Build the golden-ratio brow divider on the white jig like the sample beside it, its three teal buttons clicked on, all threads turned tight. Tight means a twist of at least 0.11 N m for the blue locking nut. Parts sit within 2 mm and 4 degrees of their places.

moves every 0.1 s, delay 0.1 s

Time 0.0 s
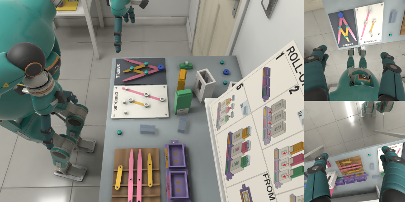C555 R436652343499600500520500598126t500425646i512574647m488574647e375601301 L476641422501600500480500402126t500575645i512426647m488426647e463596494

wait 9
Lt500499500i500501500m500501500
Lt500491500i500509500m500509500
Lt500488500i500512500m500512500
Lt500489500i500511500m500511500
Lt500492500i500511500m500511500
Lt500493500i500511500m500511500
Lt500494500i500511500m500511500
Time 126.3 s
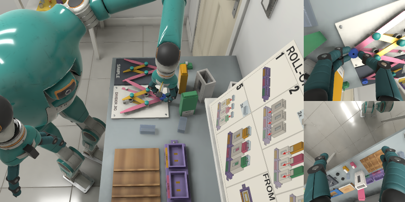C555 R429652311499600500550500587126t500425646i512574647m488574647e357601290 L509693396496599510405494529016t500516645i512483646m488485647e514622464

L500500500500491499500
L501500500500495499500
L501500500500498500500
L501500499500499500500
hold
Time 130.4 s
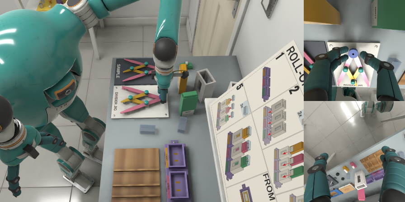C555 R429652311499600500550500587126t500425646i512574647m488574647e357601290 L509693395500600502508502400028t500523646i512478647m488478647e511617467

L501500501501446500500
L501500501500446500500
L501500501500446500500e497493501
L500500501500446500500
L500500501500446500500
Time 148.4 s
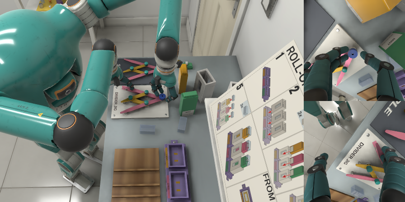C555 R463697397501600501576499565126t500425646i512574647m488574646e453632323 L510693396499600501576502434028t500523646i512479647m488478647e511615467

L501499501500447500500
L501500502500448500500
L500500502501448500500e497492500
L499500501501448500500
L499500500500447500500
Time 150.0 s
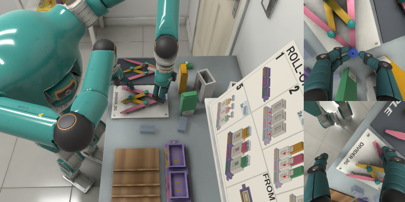C555 R463697397501600500576499565126t500425646i512574647m488574646e453632323 L509693397499600499545501589021t500519646i512481647m488482647e508609467

Lt500494500i500499500m500506500
Lt500497499i500504499m500502499
Rm500497501 Lt500495497i500508498m500505497
Lt500495497
Lt500493497i500508498m500506498
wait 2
L500500500500509500500
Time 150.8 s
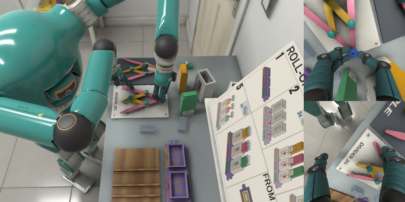C555 R463697397501600501576499565126t500425646i512574647m488574647e453632323 L509693397499600499545501589017t500516645i512482647m488484646e508609467

L501500500500520500500m500506498
L501500499500534500500
L501500499500546500500t500492497e502504499
Rm500497500 L501500499500552500500i500508498m500507498
L501500499500553500500t500491497
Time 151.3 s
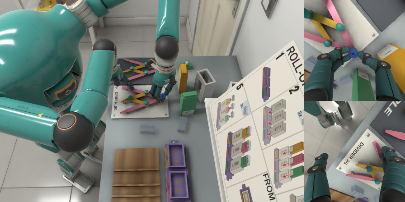C555 R463697397501600501576499565126t500425646i512574647m488574647e453632323 L510693396499600500581501558017t500516645i512482647m488484646e509611467

L501500499500553500500e503506499
L501500499500553500500i500509497
L501501499499552501500e502505499
Rm500497502 L501500499499553501500
Rm500497502 L500500499500553500500
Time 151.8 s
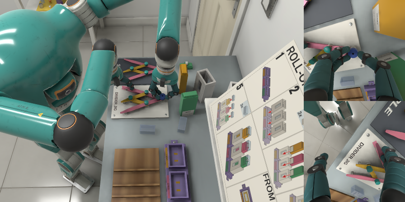C555 R463697397500600500576499565126t500425646i512574647m488574646e453632323 L510693396498600501593502463016t500516645i512482647m488484647e510614467

L500500499500553499500e501502498
L500500499499553500500
L500500499499553500500
L500500500500553500500e502505500
L500500500500553500500
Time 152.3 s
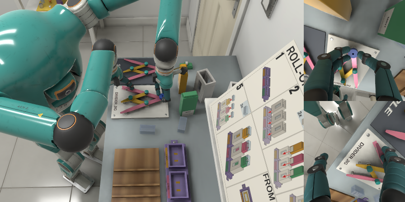C555 R463697397501600500576499565126t500425646i512574647m488574646e453632323 L509693395500600502518502402016t500516645i512482647m488483647e511617467

L500500500500553500500e501503502
Rm500497502 L500500500499552500500
L501500500499553500500e500502503
Rm500496502 L501500501500553500500
L501500501500553500500
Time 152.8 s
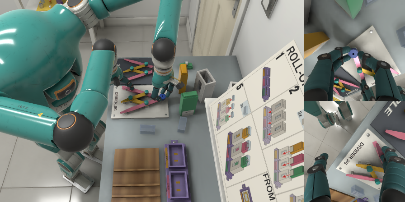C555 R463697397501600500576499565126t500425646i512574647m488574647e453632323 L508694395501600502427502432016t500516646i512483647m488484647e512619467

L501500501499553501500e500503504
L501500501499553500500i500507498
Rm500497501 L501500501500553500500
L501500501500553500500
L501500501500553500500e500503503
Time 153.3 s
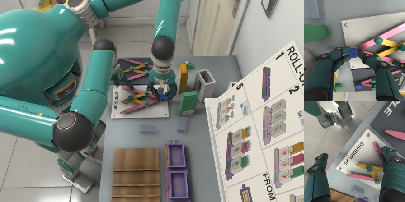C555 R463697397501600501576499565126t500425646i512574647m488574647e453632323 L508693396502600500403502525016t500517646i512483647m488484647e512621469

Rm500497501 L501500501500553500500
L501500500500551501500
L501500500500540501500e500501502
L501500500499526500500
Rm500497500 L500500500500513500500
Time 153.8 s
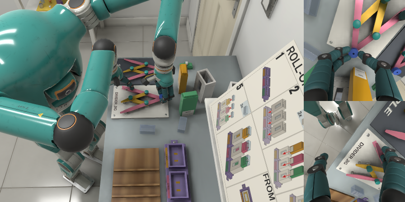C555 R463697397501600501576499565126t500425646i512574647m488574647e453632323 L509694396500600499462501592016t500517646i512483647m488485647e513623471

Li500506498m500505498
L500500500500501500500t500492497m500504498
Rm500497501 Lt500491497m500505498
Lt500490496i500508497
Lt500492497i500506498
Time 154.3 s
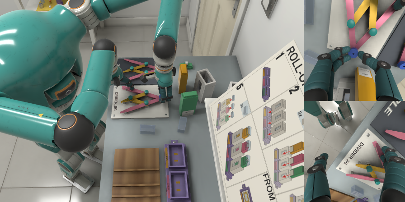C555 R463697397500600500576499565126t500425646i512574647m488574646e454632323 L509694397500600499473501596016t500517646i512483647m488485646e513623471

Rm500497502 Lt500498499i500502499m500502499
R500502500 L500500500500498500500t500501500i500499500m500499500
L500499500500492500500t500502500i500498500m500498500
L500498500499483500500t500503500i500497500m500496500
L499499499499470499500t500504500i500496500m500496500
L499500499500458499500t500504500i500497500m500496500e499494497
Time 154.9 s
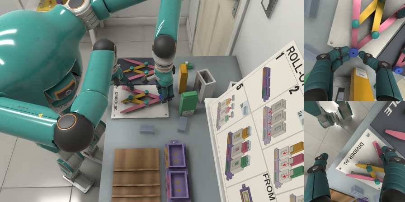C555 R463697397501600501576499565126t500425646i512574647m488574646e454632323 L509693396501600498455502589022t500520646i512480647m488482647e512623471

L499500499500453500500i500499500
L500500499500453500500
L500501499500452500500
Rm500497502 L500502499500454500500e500497494
L500502499500464500500
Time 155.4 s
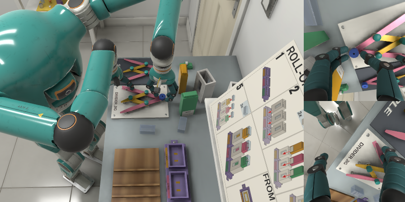C555 R463697397501600501576499565126t500425646i512574647m488574647e453632323 L508693396503600500402503522028t500523646i512478647m488478647e512622470

L500501499500476500500
Rm500497501 L500501500500488500500
hold
hold
Lt500495500i500505500m500504500
Lt500494500i500506500m500505500
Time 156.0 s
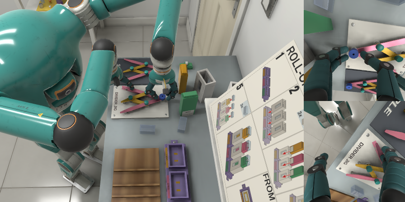C555 R463697397501600501576499565126t500425646i512574647m488574647e453632323 L508694396503600500400503491028t500523646i512478647m488478647e512621469

Lt500494500i500506500m500505500
Rm500497501 Lt500494500i500506500m500505500
Lt500499500i500506500m500501500
Lt500496498i500504498m500503499
Lt500490495i500507496m500507497
Rm500497501 Lt500484493i500511495m500511496
